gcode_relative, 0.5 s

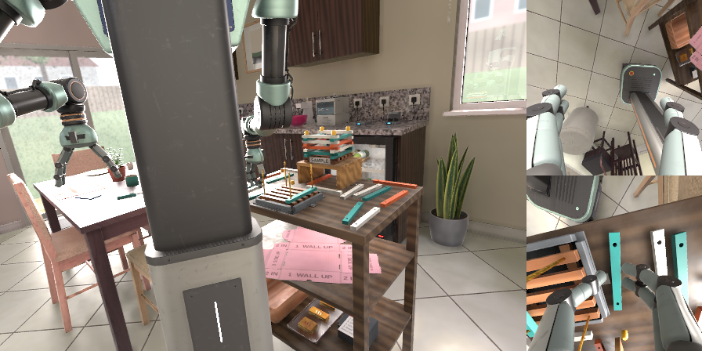R 470 -227 60, -1 1 -100, 93 38 0, 21, tips 0 -20 146, 12 19 146, -12 18 146. L 260 301 220, 0 0 -100, 0 -100 0, 126, tips 0 75 145, 12 -74 147, -12 -74 147. Base. Camera -626 -9 385, 94 -21 -26, -24 -97 -9

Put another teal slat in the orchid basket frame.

T1 G91 G1 X0.7 Y0.7 Z-0.5 A0.0 B0.0 C0.0 S21.2
T2 G91 G1 X-0.5 Y-0.2 Z0.2
